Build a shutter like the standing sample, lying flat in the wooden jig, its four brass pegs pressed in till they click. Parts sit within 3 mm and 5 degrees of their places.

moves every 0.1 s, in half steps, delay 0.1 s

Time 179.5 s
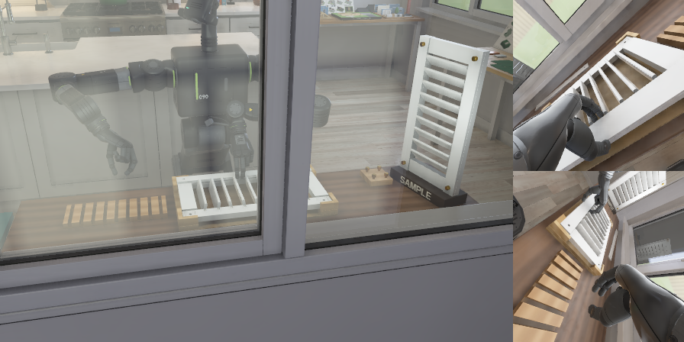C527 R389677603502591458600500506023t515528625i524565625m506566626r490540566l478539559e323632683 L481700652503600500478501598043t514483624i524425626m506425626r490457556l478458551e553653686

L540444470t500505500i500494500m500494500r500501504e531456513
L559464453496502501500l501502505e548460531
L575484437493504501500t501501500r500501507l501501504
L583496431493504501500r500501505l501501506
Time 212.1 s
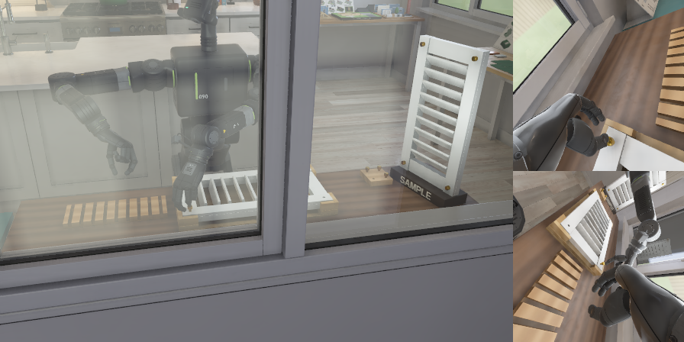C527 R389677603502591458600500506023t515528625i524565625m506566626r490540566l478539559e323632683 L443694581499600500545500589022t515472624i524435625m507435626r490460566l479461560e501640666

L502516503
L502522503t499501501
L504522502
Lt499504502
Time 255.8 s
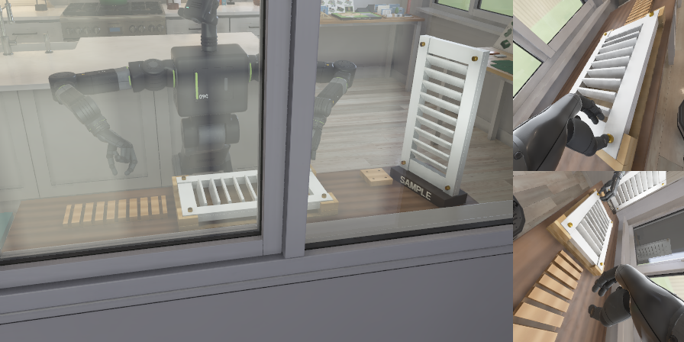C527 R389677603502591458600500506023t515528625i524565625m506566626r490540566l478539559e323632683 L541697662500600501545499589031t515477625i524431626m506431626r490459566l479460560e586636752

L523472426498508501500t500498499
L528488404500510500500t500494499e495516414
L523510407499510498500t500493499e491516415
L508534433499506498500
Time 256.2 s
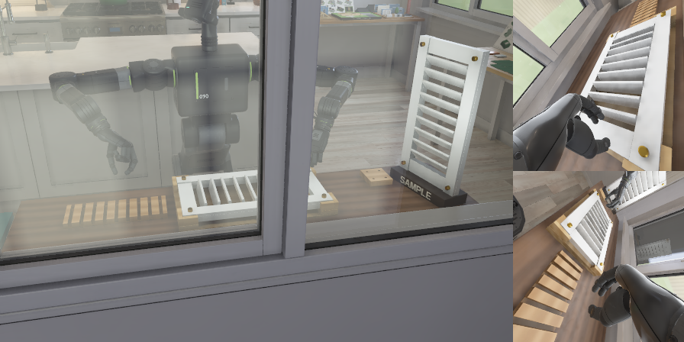C527 R389677603502591458600500506023t515528625i524565625m506566626r490540566l478539559e323632683 L546694644500600500552500586032t515478625i524431626m506431626r490459566l479460560e585639736

L482538461
L451522477
L432506482
L425500483
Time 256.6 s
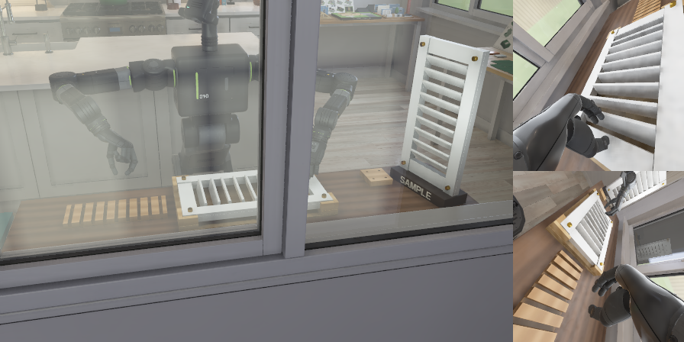C527 R390677603502591458600500506023t515528625i524565625m506566626r490540566l478539559e323632683 L537699637500600500552500585030t515476624i524431626m506431626r490459566l479460560e583643727

L424500484
L422500483
L425498483e480506449
L427498482
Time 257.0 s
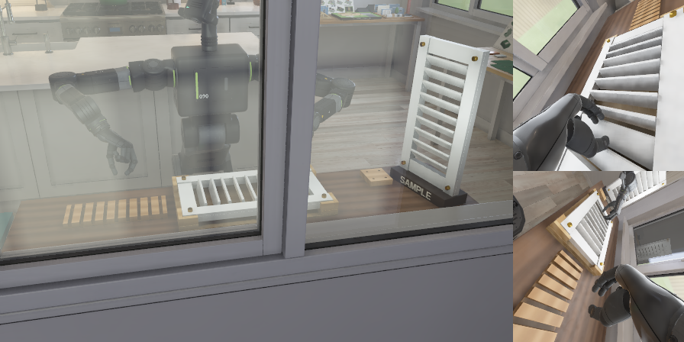C527 R389677603502591458600500506023t515528625i524565625m506566626r490540566l478539559e323632683 L523699633500600500552500585030t515476624i524431626m506431626r490459566l479460560e580645720

L425498483
L424498484
L425498483
L425498483
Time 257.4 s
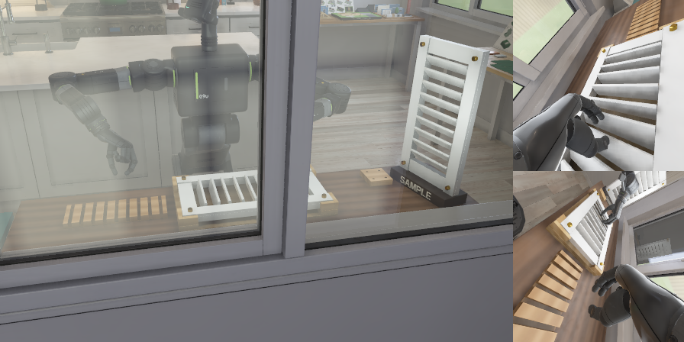C527 R389677603502591458600500506023t515528625i524565625m506566626r490540566l478539559e323632683 L506699630500600500552500585030t515476624i524431626m506431626r490459566l479460560e574648709

L425498483
L425498483e460504447
L428498483
L428496483
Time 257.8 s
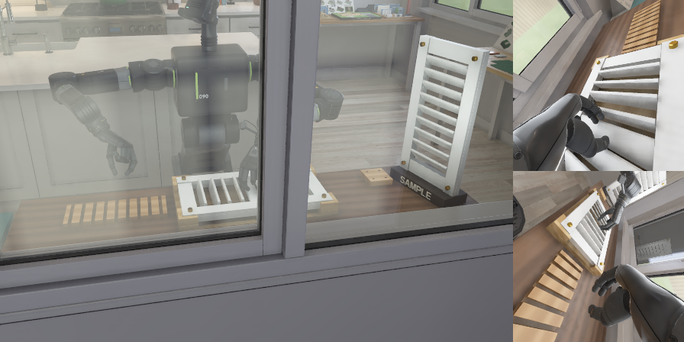C527 R389677603502591458600500506023t515528625i524565625m506566626r490540566l478539559e323632683 L488699625500600500552500585030t515476624i524431626m506431626r490459566l479460560e563650694

L426498485
L425498483
L425498483
L425498483
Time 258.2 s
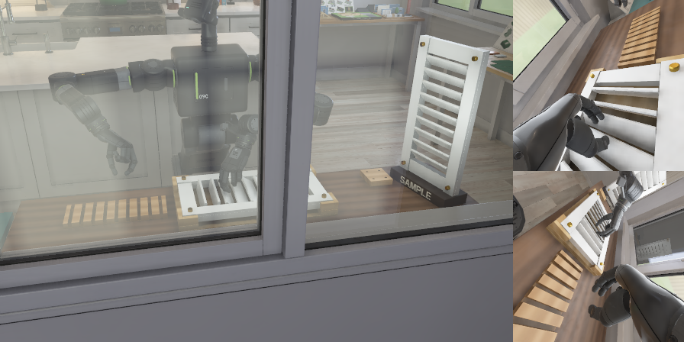C527 R389677603502591458600500506023t515528625i524565625m506566626r490540566l478539559e323632683 L472699621500600500552500585030t515476624i524431626m506431626r490459566l479460560e552652684

L426498485e440500461
L426498485e439498462
L425496483498502501500e436498464
L426496485
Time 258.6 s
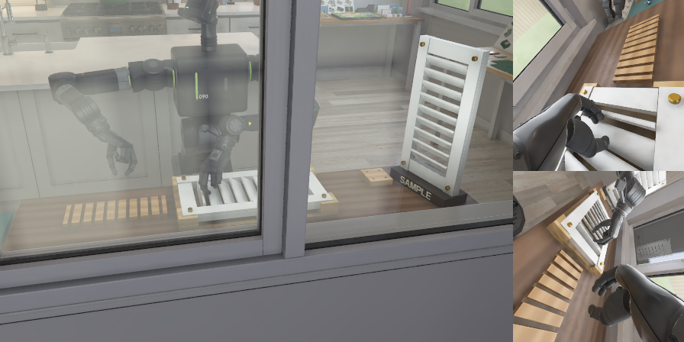C527 R389677603502591458600500506023t515528625i524565625m506566626r490540566l478539559e323632683 L457699618500600500552500585030t515476624i524431625m506431626r490459566l479460560e542652678

L425488483
L428476483
L440450486
L456418489
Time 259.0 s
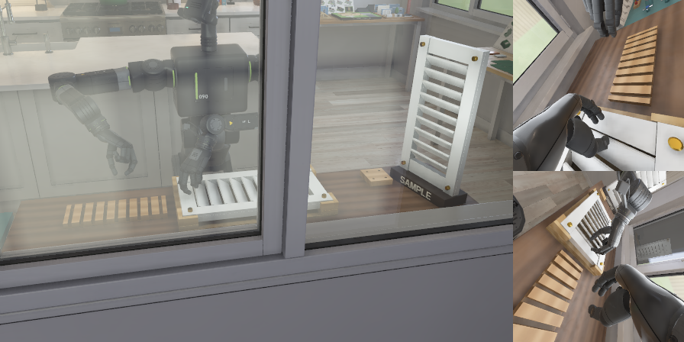C527 R389677603502591458600500506023t515528625i524565625m506566626r490540566l478539559e323632683 L442696614500600500553500585030t515476624i524431625m506431626r490459566l479460560e527651672

L476398489e471436480
L491394489e486414483
L501410492e494418489
L503434495e495434494
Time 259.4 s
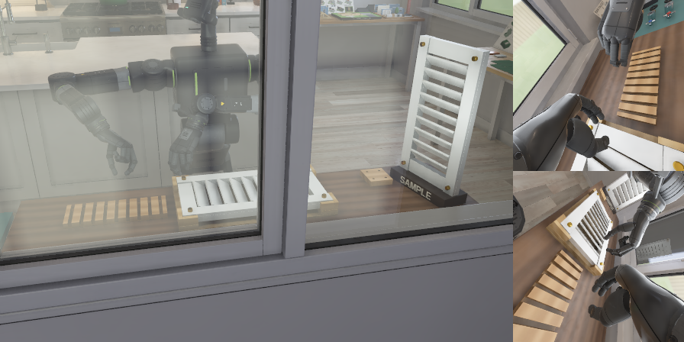C527 R389677603502591458600500506023t515528625i524565625m506566626r490540566l478539559e323632683 L437674611500600500553500585030t515476624i524431625m506431626r490459566l479460560e521634667

L503460498e496456498
L503482500
hold
hold
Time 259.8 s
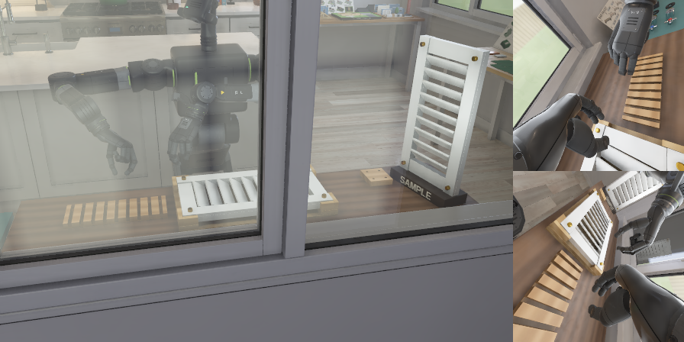C527 R389677603502591458600500506023t515528625i524565625m506566626r490540566l478539559e323632683 L437669610500600500553500585030t515476624i524431625m506431626r490459566l479460560e521628667

hold
hold
hold
L504496505
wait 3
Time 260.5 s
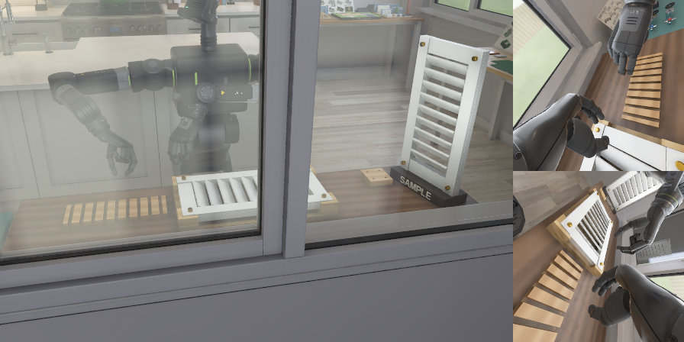C527 R389677603502591458600500506023t515528625i524565625m506566626r490540566l478539559e323632683 L437669611500600500553500585030t515476624i524431625m506431626r490459566l479460560e521629667

hold
L501498504
hold
hold
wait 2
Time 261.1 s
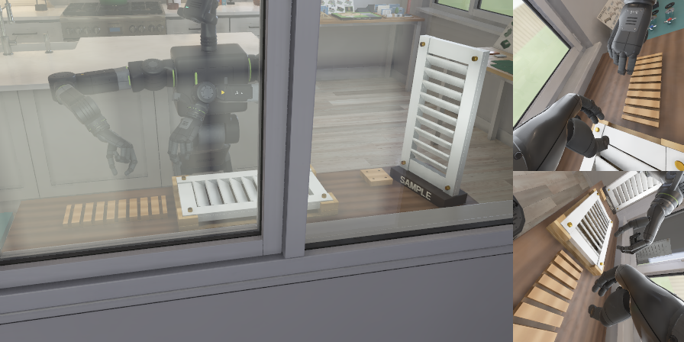C527 R389677603502591458600500506023t515528625i524565625m506566626r490540566l478539559e323632683 L437669611500600500553500585030t515476624i524431625m506431626r490459566l479460560e521629667

hold
hold
hold
hold
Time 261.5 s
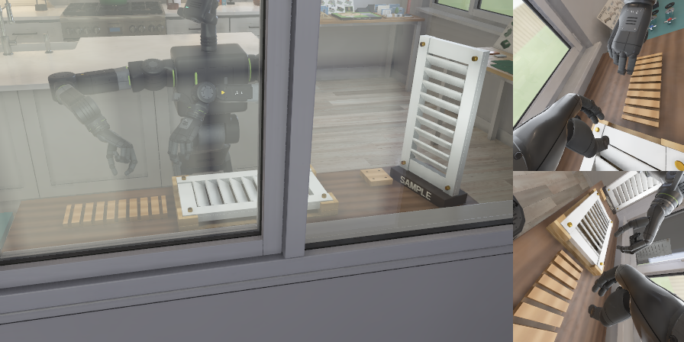C527 R389677603502591458600500506023t515528625i524565625m506566626r490540566l478539559e323632683 L437669611500600500553500585030t515476624i524431625m506431626r490459566l479460560e521629667

hold
hold
hold
hold
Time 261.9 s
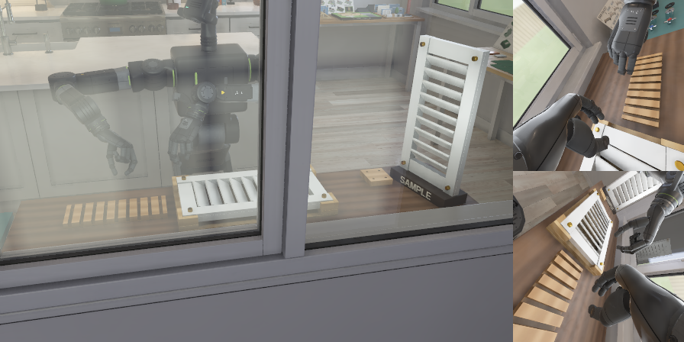C527 R389677603502591458600500506023t515528625i524565625m506566626r490540566l478539559e323632683 L437669611500600500553500585030t515476624i524431625m506431626r490459566l479460560e521629667

done
